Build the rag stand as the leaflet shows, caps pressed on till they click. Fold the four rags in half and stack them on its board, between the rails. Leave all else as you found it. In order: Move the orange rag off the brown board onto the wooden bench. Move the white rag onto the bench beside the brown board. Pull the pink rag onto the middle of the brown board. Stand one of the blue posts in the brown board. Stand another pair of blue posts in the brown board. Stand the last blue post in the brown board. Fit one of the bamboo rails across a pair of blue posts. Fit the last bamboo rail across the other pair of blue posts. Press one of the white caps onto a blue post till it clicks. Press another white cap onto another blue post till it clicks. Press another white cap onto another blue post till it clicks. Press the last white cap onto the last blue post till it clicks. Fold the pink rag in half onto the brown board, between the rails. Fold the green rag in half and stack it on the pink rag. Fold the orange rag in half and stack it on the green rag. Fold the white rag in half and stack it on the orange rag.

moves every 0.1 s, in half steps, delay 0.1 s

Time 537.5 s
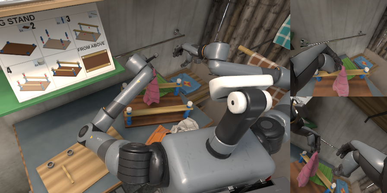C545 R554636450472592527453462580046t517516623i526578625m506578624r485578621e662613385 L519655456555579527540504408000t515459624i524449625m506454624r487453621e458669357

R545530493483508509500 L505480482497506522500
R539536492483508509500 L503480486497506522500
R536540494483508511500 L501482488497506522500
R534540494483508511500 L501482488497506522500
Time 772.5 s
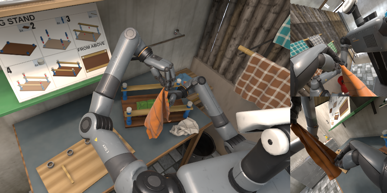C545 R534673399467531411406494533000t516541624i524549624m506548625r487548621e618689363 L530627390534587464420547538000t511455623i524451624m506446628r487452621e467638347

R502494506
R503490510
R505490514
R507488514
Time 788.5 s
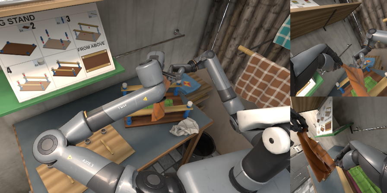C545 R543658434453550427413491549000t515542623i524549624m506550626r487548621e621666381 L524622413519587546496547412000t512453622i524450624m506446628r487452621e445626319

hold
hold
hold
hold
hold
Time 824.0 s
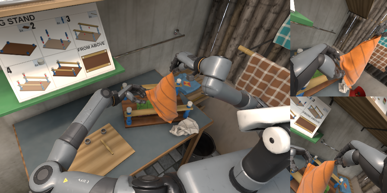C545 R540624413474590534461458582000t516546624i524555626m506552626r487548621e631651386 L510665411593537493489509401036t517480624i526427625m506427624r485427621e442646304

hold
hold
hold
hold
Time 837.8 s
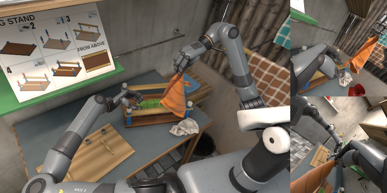C545 R547624413466594490419466452000t514546624i524553625m506553627r487548621e628648388 L505666403592538493489509401036t517480624i526427625m506427624r485427621e440646295

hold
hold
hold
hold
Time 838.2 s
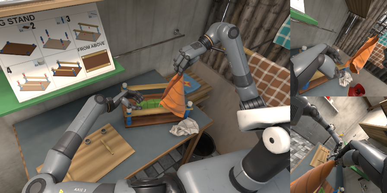C545 R547624413466594490419466452000t514546624i524553625m506553627r487548621e628648388 L505666403592538493489509401036t517480624i526427625m506427624r485427621e440646295

R502500498504500500500 L502500500496498498500
R502500498506502500500 L506500500490498497500
R500498498508502500500 L508500502484496497500
R500500498510502501500 L510500505480494495500
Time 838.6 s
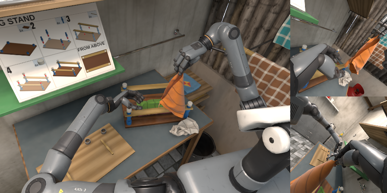C545 R547624413466594493419467452000t514546624i524553625m506553627r487548621e628648388 L506666403593536492490505401036t517480624i526427625m506427624r485427621e440645295

R500500498512502499500 L512500505478494495500
R500500498512502499500 L512500503478496495500
R500498496512502501500 L512500503480494495500
R500500498512502501500 L512500503478494495500
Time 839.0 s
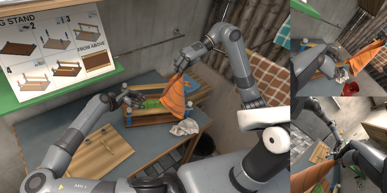C545 R547624412466594502418472450000t514546624i524553625m506553627r487548621e630648387 L509666404595530490494488401036t517480624i526427625m506427624r485427621e440641298

R500498498512502501500 L512500503478494495500
R500500498512502499500 L510500503478494495500
R500500498514504499500 L510500503478496497500
R500500498514504501500 L512502503478496497500
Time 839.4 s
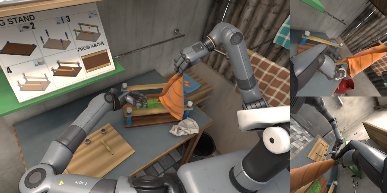C545 R547624412467594510417476449000t514546624i524553625m506553627r487548621e631648387 L511666405596525490497474403036t517480624i526427625m506427624r485427621e440639299

R500500496512502501500 L512500503480494495500
R502500496512502499500 L512500503480494495500
R500500498512502499500 L512500503478494495500
R500500498512502501500 L512500503478494495500
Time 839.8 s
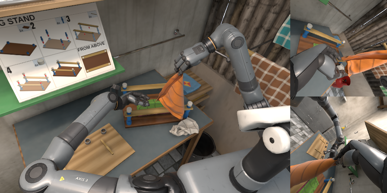C545 R547624412467592520416481449000t514546624i524553625m506554627r487548621e632649387 L513666405597520490499459409036t517480624i526427625m506427624r485427621e440637301

R500500498510502501500 L510500503480496497500
R500498498510502501500 L510500503484496497500e500486508
R500500498508502500500 L508500500488496497500e501488508
L504500500492498498500e502494506
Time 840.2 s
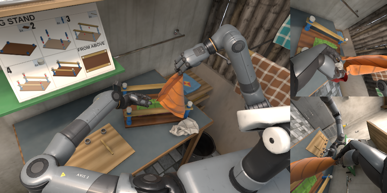C545 R547624412467590528415485449000t514546624i524553625m506554627r487548621e634649386 L516666406598515491501446416036t517480624i526427625m506427624r485427621e440634304

R500500500502500500500
R500500500 L500500500498500500500
L500500500
hold
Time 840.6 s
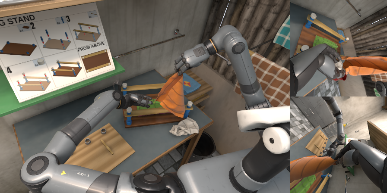C545 R547624412467590530415486449000t514546624i524553625m506554627r487548621e634649386 L517666406599514491501443418036t517480624i526427625m506427624r485427621e440634304

hold
hold
hold
hold
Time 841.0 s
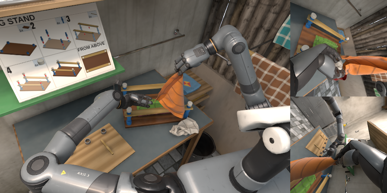C545 R547624412467590530415486449000t514546624i524553625m506554627r487548621e634649386 L516666406599514491501443418036t517480624i526427625m506427624r485427621e440634304

hold
hold
hold
hold
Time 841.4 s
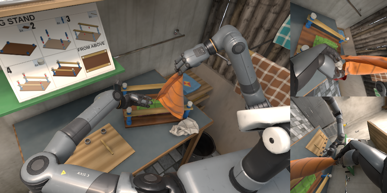C545 R547624412467590530415486449000t514546624i524553625m506554627r487548621e634649386 L516666406599514491501443418036t517480624i526427625m506427624r485427621e440634304

hold
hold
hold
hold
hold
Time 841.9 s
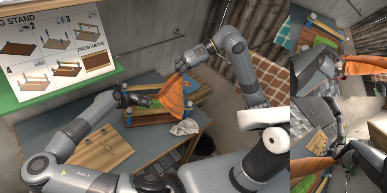C545 R547624412467590530415486449000t514546624i524553625m506554627r487548621e634649386 L516666406599514491501443418036t517480624i526427625m506427624r485427621e440634304

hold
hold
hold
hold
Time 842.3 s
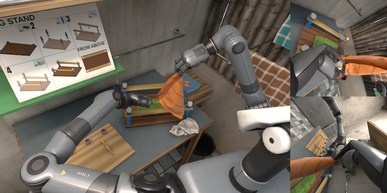C545 R547624412467590530415486449000t514546624i524553625m506554627r487548621e634649386 L516666406599514491501443418036t517480624i526427625m506427624r485427621e440634304

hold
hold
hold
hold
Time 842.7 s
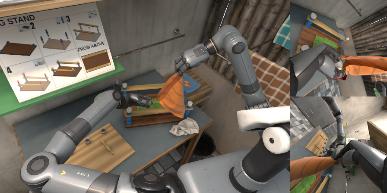C545 R547624412467590530415486449000t514546624i524553625m506554627r487548621e634649386 L516666406599514491501443418036t517480624i526427625m506427624r485427621e440634304

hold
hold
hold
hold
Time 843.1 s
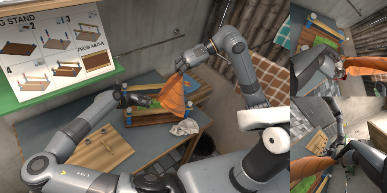C545 R547624412467590530415486449000t514546624i524553625m506554627r487548621e634649386 L516666406599514491501443418036t517480624i526427625m506427624r485427621e440634304

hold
L506500498t500498500i500501500m500501500r500503499
L512498497t500495500i500504500m500505500r500505499
L518498495i500504500
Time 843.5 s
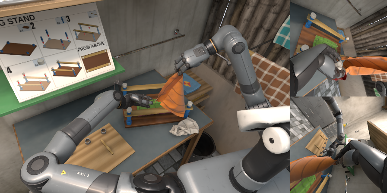C545 R547624412467590530415486449000t514546624i524553625m506554627r487548621e634649386 L517666406599514491501442418035t517479624i526428624m506427624r485428621e440634304

L522498493i500502500m500501500r500502500
L526498494t501488497i500506499m500503499
L524500494t500498500i500501500m500501500
L526500496t501492498i500505499m500504499
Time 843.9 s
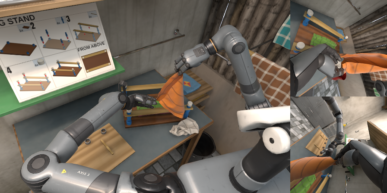C545 R547624412467590530415486449000t514546624i524553625m506554627r487548621e634649386 L522666405599514491501443418021t517470622i525433624m506432624r485431621e440633305

L526502498t499505502i500498501m500500501
L526502498t499505501
L526502498
L524502498m500499500
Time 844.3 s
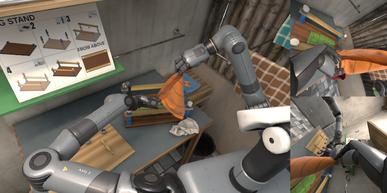C545 R547624412467590530415486449000t514546624i524553625m506554627r487548621e634649386 L528666404599514491501443418024t517473624i525432625m506433625r485431621e441633307

L520502497t500501500
L514500499
L510500499
hold
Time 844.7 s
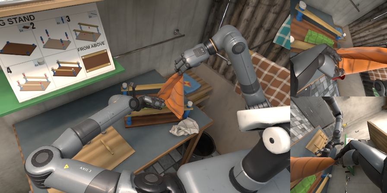C545 R547624412467590530415486449000t514546624i524553625m506554627r487548621e634649386 L532666404599514491501443418026t516475624i525432625m506432625r485431621e441633309

hold
L500500500
hold
hold
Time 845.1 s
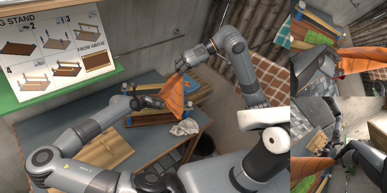C545 R547624412467590530415486449000t514546624i524553625m506554627r487548621e634649386 L532666404599514491501443418026t516475624i525432625m506432625r485431621e441633309

hold
hold
hold
hold
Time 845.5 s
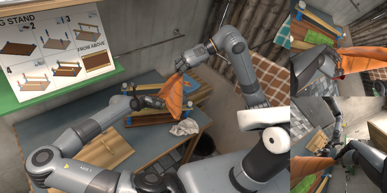C545 R547624412467590530415486449000t514546624i524553625m506554627r487548621e634649386 L532666404599514491501443418026t516475624i525432625m506432625r485431621e441633309

hold
hold
hold
hold
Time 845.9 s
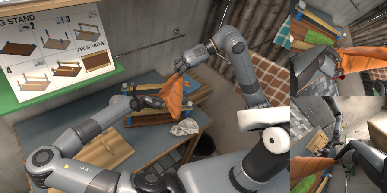C545 R547624412467590530415486449000t514546624i524553625m506554627r487548621e634649386 L532666404599514491501443418026t516475624i525432625m506432625r485431621e441633309

hold
hold
hold
hold
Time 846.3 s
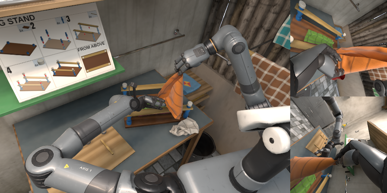C545 R547624412467590530415486449000t514546624i524553625m506554627r487548621e634649386 L532666404599514491501443418026t516475624i525432625m506432625r485431621e441633309

hold
hold
hold
hold
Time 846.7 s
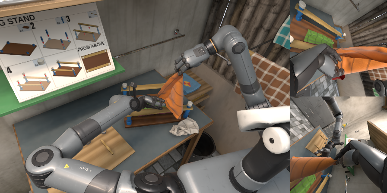C545 R547624412467590530415486449000t514546624i524553625m506554627r487548621e634649386 L532666404599514491501443418026t516475624i525432625m506432625r485431621e441633309

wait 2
R500500500504502498500 L494500500498498500500
R500500500506502498500 L488498497
R500498498510500499500 L482498497496496500500
R500500496514500499500 L476498497494492500500
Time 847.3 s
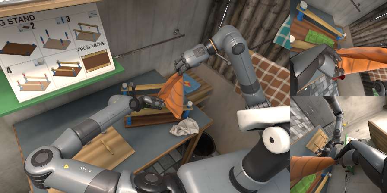C545 R547624412468589532415487450000t514546624i524553625m506554627r487548621e634649386 L531666404599514492501442419026t516475624i525432625m506432625r485431621e441632308

R498500496514502499500 L474498494492492500500
R500500498514502499500 L474498494492494500500
R500500498514500499500 L472498496492494500500
R500502498512500499500 L472498498494492500500
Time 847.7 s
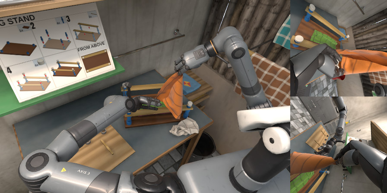C545 R547624412469586541414493449000t514546624i524553625m506554627r487548621e636649386 L526666403599513496505438422026t516475624i525432625m506432625r485431621e440630304

R500502498512502499500 L476496499494494500500
R500500500512502499500 L480496497494496500500
R500500500508500499500 L486498497496496500500
R500500500504500498500 L490500499
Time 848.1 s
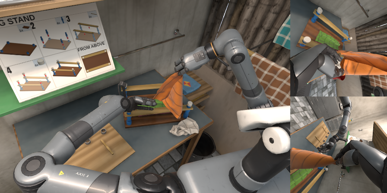C545 R547624412470582549414499449000t514546624i524553625m506554627r487548621e637649385 L520665403599513500509434425026t516475624i525432625m506432625r485431621e439628301

L494500500
R500500498502500500500
hold
R500498500
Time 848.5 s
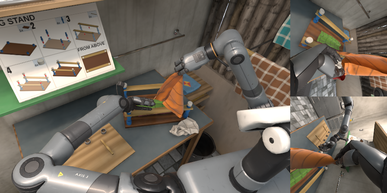C545 R547624412471581551414500449000t514546624i524553625m506554627r487548621e637649385 L519665403599513501510433426026t516475624i525432625m506432625r485431621e439627300

hold
hold
hold
hold
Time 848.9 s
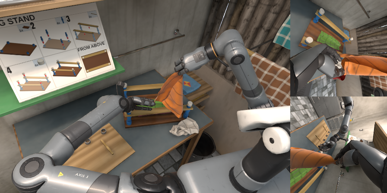C545 R547624412470581551414500449000t514546624i524553625m506554627r487548621e637649385 L519665403599513501510433426026t516475624i525432625m506432625r485431621e439627300

hold
hold
hold
hold
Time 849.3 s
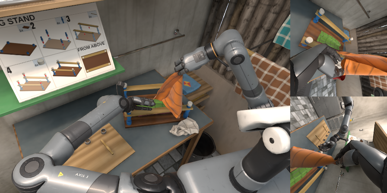C545 R547624412470581551414500449000t514546624i524553625m506554627r487548621e637649385 L519665403599513501509433426026t516475624i525432625m506432625r485431621e439628300

hold
hold
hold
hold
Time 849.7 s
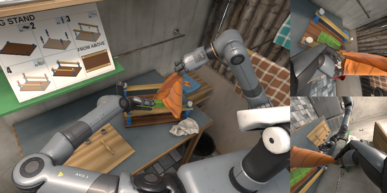C545 R547624412470581551414500449000t514546624i524553625m506554627r487548621e637649385 L519665403599513501509433426026t516475624i525432625m506432625r485431621e439628300

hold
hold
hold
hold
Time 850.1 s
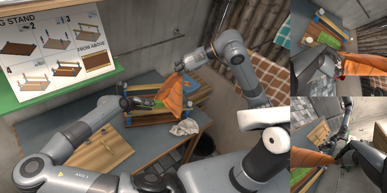C545 R547624412470581551414500449000t514546624i524553625m506554627r487548621e637649385 L519665403599513501509433426026t516475624i525432625m506432625r485431621e439628300

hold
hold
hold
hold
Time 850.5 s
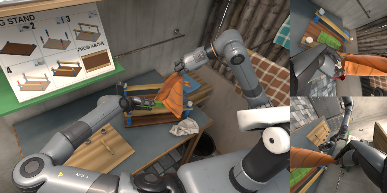C545 R547624412470581551414500449000t514546624i524553625m506554627r487548621e637649385 L519665403599513501509433426026t516475624i525432625m506432625r485431621e439628300

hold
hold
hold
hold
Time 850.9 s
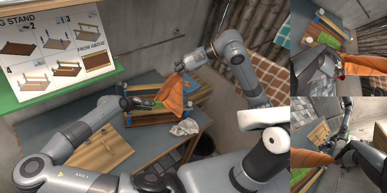C545 R547624412470581551414500449000t514546624i524553625m506554627r487548621e637649385 L519665403599513501509433426026t516475624i525432625m506432625r485431621e439628300

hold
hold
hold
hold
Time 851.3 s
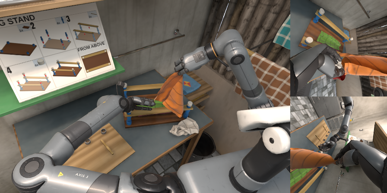C545 R547624412470581551414500449000t514546624i524553625m506554627r487548621e637649385 L519665403599513501509433426026t516475624i525432625m506432625r485431621e439628300

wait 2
R500500498494500500500 L498500500
R500500498488498499500
R502498500482496499500 L496498500
R502498502478496499500 L494496500
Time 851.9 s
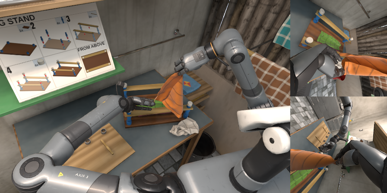C545 R547624412470583547414498449000t514546624i524553625m506554627r487548621e636649386 L519665402599513501509433426026t516475624i525432625m506432625r485431621e439628300

R502498500476496500500 L494496500500502500500
R500498498474496500500 L496498500
R500498500474496498500 L496498500
R502498500474496498500 L494496500500502500500
